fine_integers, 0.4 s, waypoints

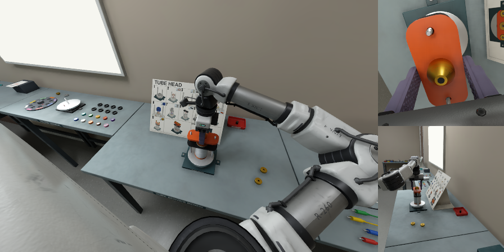R 580 155 169, 1 0 -100, 97 24 1, 58. Base. Camera 243 39 545, 65 35 -68, 47 -88 0
58006,15540,16934,19339,24687,45,5767,0,0,0

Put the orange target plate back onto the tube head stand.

58006,15541,16834,19333,24692,47,7168,-2,-6,0
